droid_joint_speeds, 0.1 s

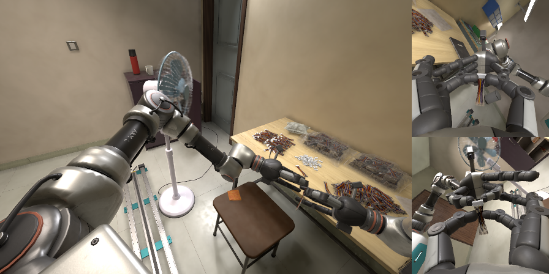R joints 52 37 -58 97 141 -42 65, 581 -3 950, 0 100 0, 62 0 -78, 7, tips 0 -14 129, 23 87 141, 0 11 131, -23 87 141. L joints 98 34 -134 104 59 37 157, 598 -1 963, 9 -99 -10, -69 -14 71, 10, tips 0 17 130, 23 -86 140, 0 -11 131, -23 -87 141. Torso joints 635. Base. Camera 122 52 1385, 67 49 -55, 59 -81 0

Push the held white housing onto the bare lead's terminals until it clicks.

[0.00, 0.00, 0.00, 0.00, 0.00, 0.00, 0.00, 1.00, 0.000, 0.000, 0.000, 0.000, 0.000, 0.000, 0.000, 0.000, 0.000, 0.000, 0.000, 0.000, 0.00, 0.00, 0.00, 0.00, 0.00, 0.00, 0.00, 1.00, 0.000, 0.015, 0.008, 0.000, 0.000, 0.000, 0.000, 0.000, 0.000, 0.000, 0.000, 0.000, 0.000, 0.000, 0.000, 0.00]
